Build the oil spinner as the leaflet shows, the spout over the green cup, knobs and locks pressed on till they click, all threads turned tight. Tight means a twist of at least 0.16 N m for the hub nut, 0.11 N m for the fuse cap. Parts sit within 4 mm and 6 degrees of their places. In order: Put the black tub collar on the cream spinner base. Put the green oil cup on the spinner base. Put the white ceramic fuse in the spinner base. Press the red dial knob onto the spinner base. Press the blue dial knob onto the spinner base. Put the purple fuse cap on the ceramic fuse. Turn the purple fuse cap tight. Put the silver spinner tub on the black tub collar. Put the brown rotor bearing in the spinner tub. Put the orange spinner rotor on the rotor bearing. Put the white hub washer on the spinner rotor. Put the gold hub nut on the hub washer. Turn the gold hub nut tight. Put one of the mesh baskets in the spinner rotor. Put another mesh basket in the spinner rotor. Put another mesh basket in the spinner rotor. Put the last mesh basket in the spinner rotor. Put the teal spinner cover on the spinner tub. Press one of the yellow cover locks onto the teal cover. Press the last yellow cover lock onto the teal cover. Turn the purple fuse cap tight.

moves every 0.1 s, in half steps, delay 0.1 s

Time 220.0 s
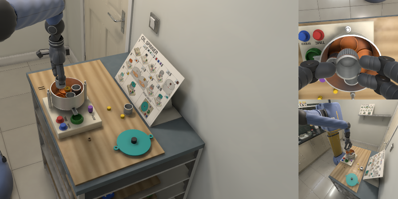C542 R423740534501600500466500594033t500470659i515526660m485526660e407614436

R488560498500514500500e503542497
R496540501500508500500e503534499
R495522503e501524498
R496510501e498512493
R497500501
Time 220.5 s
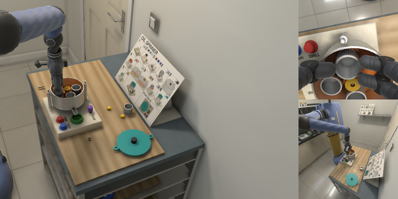C542 R420752534500600500475500597033t500470659i515526660m485526660e408624436

hold
hold
R499500502502500501500
R499504504503500503500
R499508502
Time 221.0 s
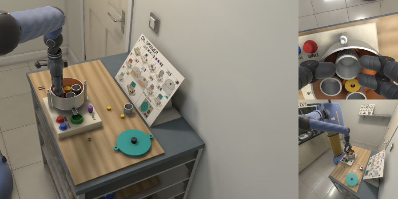C542 R421753534500600501475499597033t500470659i515526660m485526660e408624436

R497510501
R497506503
R497502503
hold
hold
Rm500498499
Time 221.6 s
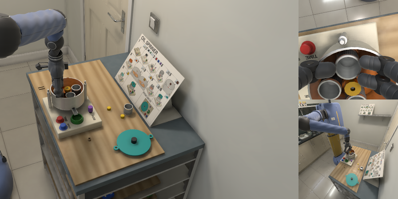C542 R421755534499600501475499597033t500470659i515526660m485526660e408626435

Rt500501500i500499500m500499500
Rt500499500i500501500m500501500
Rt500497500i500502500m500502500
Ri500503500m500503500
Ri500502500m500502500
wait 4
R497486501t500494501i500505500m500505500
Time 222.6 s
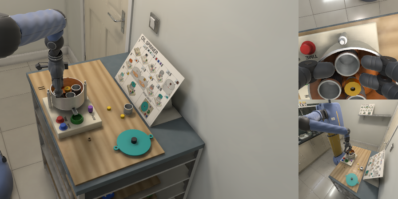C542 R421755534499600501475499597038t500468658i515528660m485528661e408626435

R501472503t500493501
R516462503t500497500
R534460505500498500500t500501500
R565468507498496499500t500503499m500501499e506476515
R594480510498494499500e511482529
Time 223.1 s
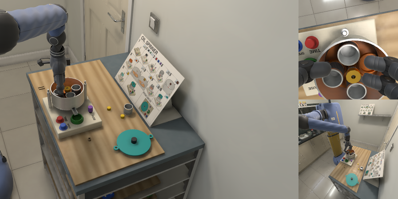C542 R425748534499600501475498597048t500463659i515533660m485533661e408622435

R614494511500494500500t500501500e514494534
R623504510500494500500e517506544
R625508510499494497500e520506553
R625512510499494497500e523512565
R625510510499494496500e523516571
